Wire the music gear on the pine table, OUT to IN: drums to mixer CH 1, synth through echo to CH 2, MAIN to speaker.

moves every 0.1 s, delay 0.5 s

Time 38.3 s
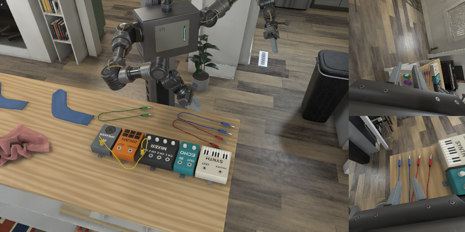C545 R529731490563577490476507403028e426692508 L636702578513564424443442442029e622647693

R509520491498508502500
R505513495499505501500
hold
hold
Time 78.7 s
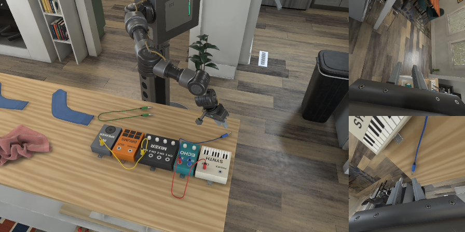C545 R554738471547587512435525572028e469662495 L649668639539564434467442425029e595613741

hold
R500500500
hold
hold
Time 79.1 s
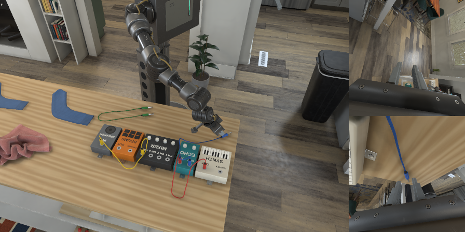C545 R554751473549583526451502587028e478673499 L649668639539564434468442425029e595613741

hold
hold
R500501500
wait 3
R504505502
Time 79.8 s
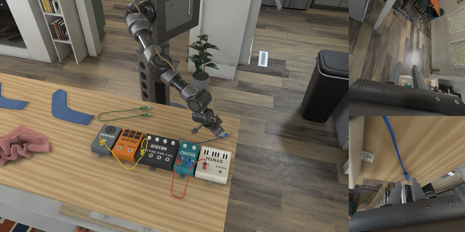C545 R554752473549583527452500588028e480674500 L649668639539564434467442425029e595613741

R508512504500501500500
R512519506
R513521506500501501500
R511516505
R506510503
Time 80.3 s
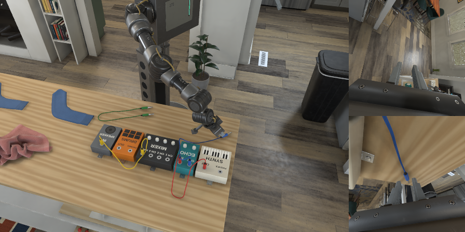C545 R554752473549583527452500588028e480674500 L649668639539564434467442425029e595613741

R501504500
hold
hold
hold
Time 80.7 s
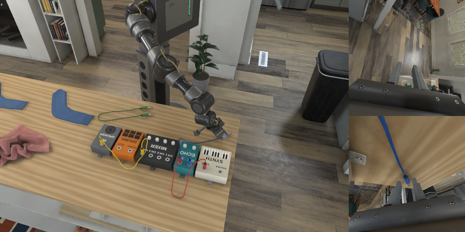C545 R558758475549583527452500588028e487678504 L649668639539564434467442425029e595613741

hold
R500500500500500500472
R500500500
hold
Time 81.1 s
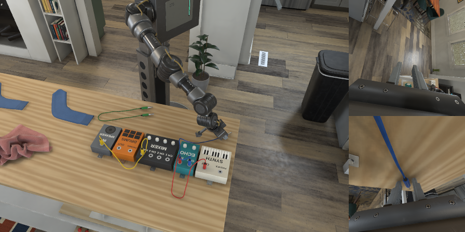C545 R559761476549583527453500588028e490679506 L649668639539564434467442425029e595613741

hold
hold
hold
hold
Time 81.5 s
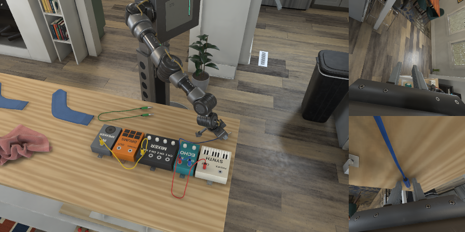C545 R560761476549583526453500588028e490679506 L649668639539564434468442425029e595613741

hold
R498495499
R495490498
R490480494499499500500
R484472492497498500500
R477463488491495499500
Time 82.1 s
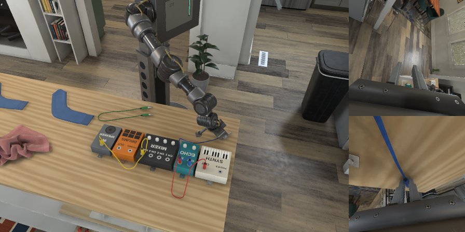C545 R560761476549583527453500588012e490679506 L649668639539564434467442425029e595613741

R471457485484492499500
R466452482476488500500e437467479
R463450481471485502500
R459453480468482504500
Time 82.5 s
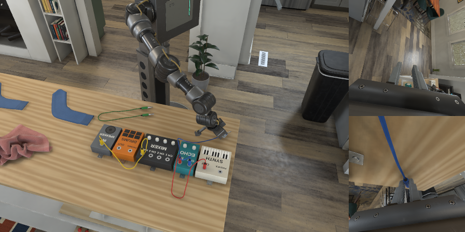C545 R558757475549583526452500588012e486677504 L649668639539564434468442425029e595613741

R456458478467481505500
R452464475467481507500
R447469473467482509500
R444473472467483511500
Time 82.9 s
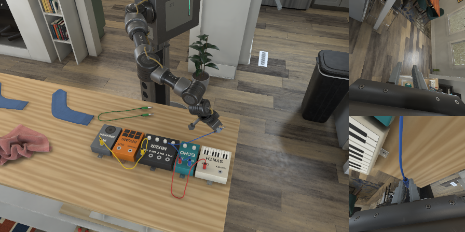C545 R547741469547587513444518581012e465667494 L649668639539564434467442425029e595613741

R443476472468483512500
R443480472469483514500
R442485471469484516500
R442492472470486518500
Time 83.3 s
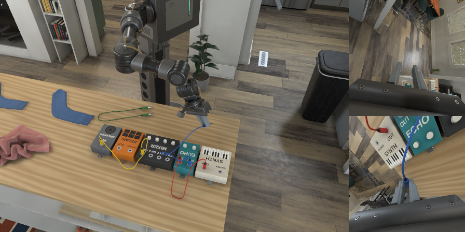C545 R530724460542589483425544549012e443655492 L649668639539564434468442425029e595613741

R444500472470487518500e453508517
R453514477474489517500
R465526483478491515500
R479538490484494512500
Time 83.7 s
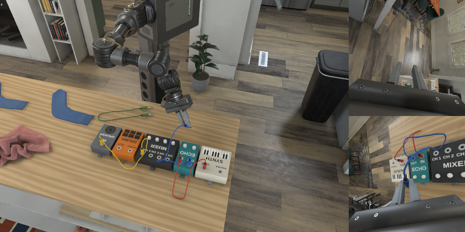C545 R507713448535581454410544508012e423651494 L649668639539564434467442425029e595613741

R490544495489496508500
R497542498494498504500
R500533499497499502500
R502521500
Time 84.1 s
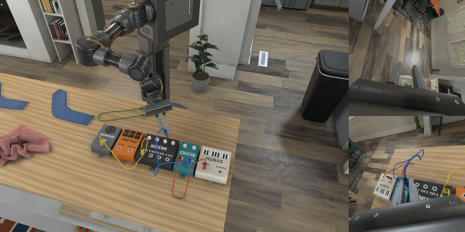C545 R485713438528565430404518478012e405654501 L649668639539564434467442425029e595613741

R501512501
R501505501
hold
hold
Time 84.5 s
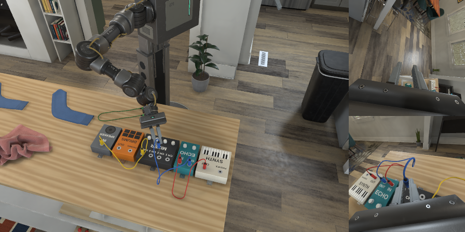C545 R479729435525556421404501471012e403661502 L649668639539564434468442425029e595613741

hold
hold
hold
hold
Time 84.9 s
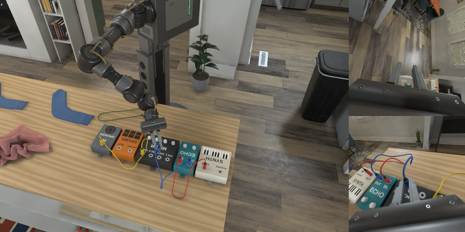C545 R479735435525556421404500470012e405663501 L649668639539564434467442425029e595613741

R499502500
R498505500
R498510500
R499514500
R499517500e507504497
R500518501
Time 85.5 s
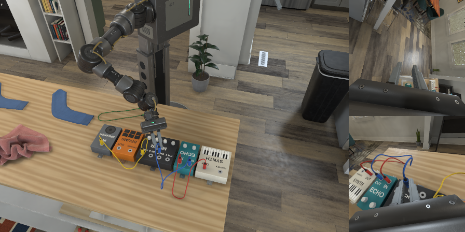C545 R479735435525556421404500470012e405663501 L649668639539564434467442425029e595613741

R500518501
R500518501
R500518501
R500516501
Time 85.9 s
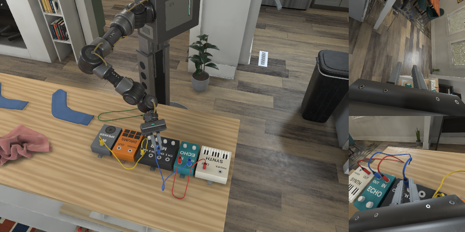C545 R479739435525556421404500471012e405665501 L649668639539564434467442425029e595613741

R500512501
R500511501
R500506501
R500501500
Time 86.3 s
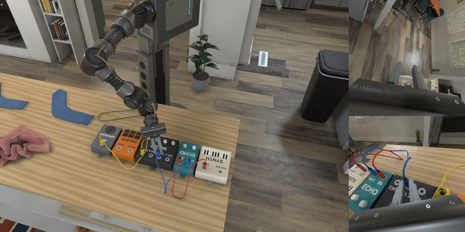C545 R479745435525554420404500471012e408667500 L649668639539564434467442425029e595613741

R500500500
hold
hold
hold
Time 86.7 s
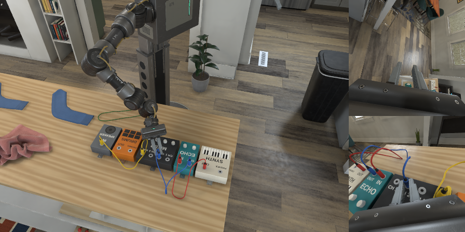C545 R479746435524553419404500471012e409668500 L649668640539564434467442425029e595613741

hold
R500500501500499500516
hold
hold
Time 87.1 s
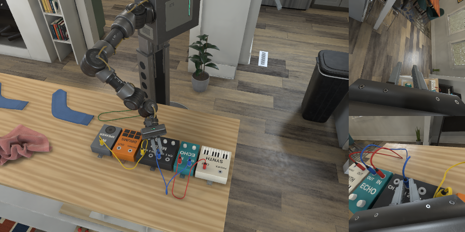C545 R479746434525555420404500470012e408667500 L649668639539564434467442425029e595613741

hold
hold
hold
R499498501
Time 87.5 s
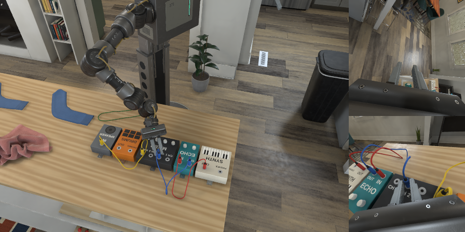C545 R479746435525555420405500470024e408667500 L649668639539564434467442425029e595613741

R499495505
R497489511
R495482518
R491475524503502498500
R489471529507503493500
R488469528513506486500
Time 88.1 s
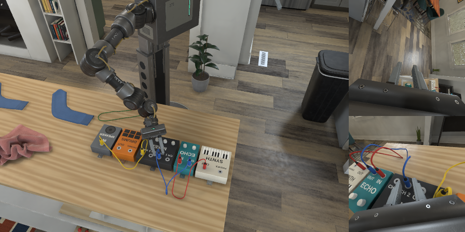C545 R479746435525555421405500470028e408667500 L649668639539564434467442425029e595613741

R487469526519510480500
R485472525526514475500
R483480526531517472500
R480493530534519473500
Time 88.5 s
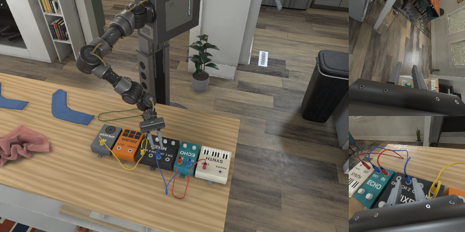C545 R477739441525556421404501470028e402664503 L649668639539564434467442425029e595613741

R478507536536520474500
R476518541536521476500
R474526546537521478500e474502529
R474527551537521481500e476503529
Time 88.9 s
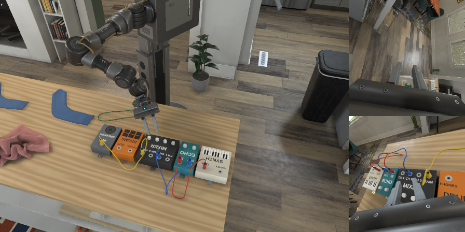C545 R472727452532566432406531486028e389658510 L649668639539564434467442425029e595613741

R474525556536520484500e475504532
R476520559534519487500
R477519561533518489500
R480518557531516491500
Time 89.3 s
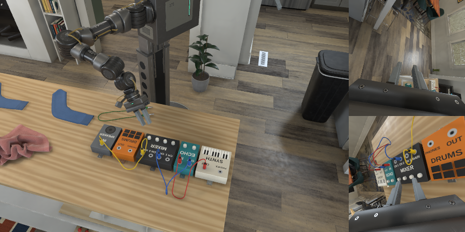C545 R463728466544579457425558532028e378656520 L649668639539564434467442425029e595613741

R487519549528514493500
R495522537525512495500
R502524524521510497500e505507493
R506521512515507498500e508507488
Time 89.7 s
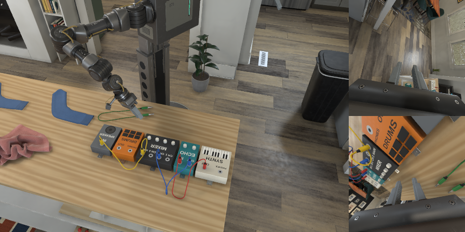C545 R453738487554582483454546576028e368657532 L649668639539564434467442425029e595613741

R506515505509504499500
R504508502505502500500
hold
hold
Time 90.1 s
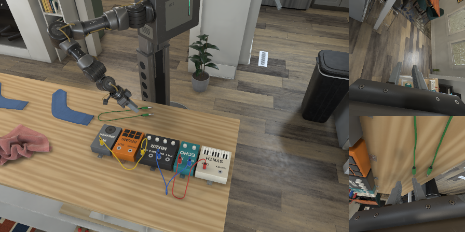C545 R447746507561579503475515596028e364657539 L649668639539564434467442425029e595613741

R500500500
hold
R501501500
R505505501e505497493
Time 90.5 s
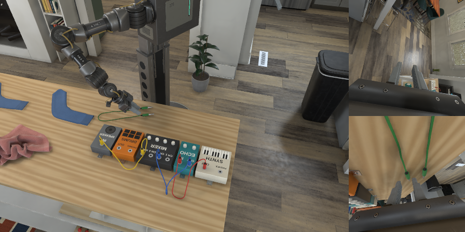C545 R449752511563577511482500598028e367659534 L649668639539564434467442425029e595613741

R509511503500500499500e510497485
R514518504e517498477
R515521504e519501475
R512516503e516501480
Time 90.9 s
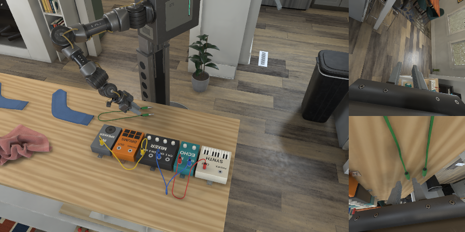C545 R450752511563577511483500598028e367659534 L649668639539564434467442425029e595613741

R507510502
hold
hold
hold
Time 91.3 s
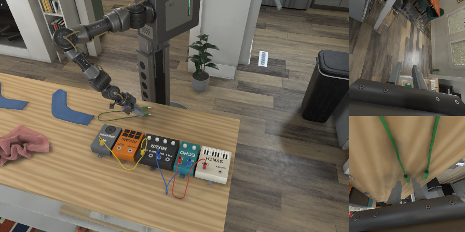C545 R454757512564576511482500598028e371658529 L649668639539564434467442425029e595613741

hold
R500500499500500500472
hold
R500500500
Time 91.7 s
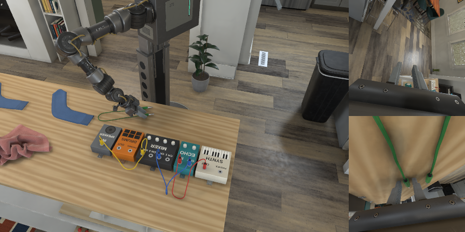C545 R456761513564576511483500598028e375659523 L649668639539564434467442425029e595613741

hold
hold
hold
R497496500
R494490499
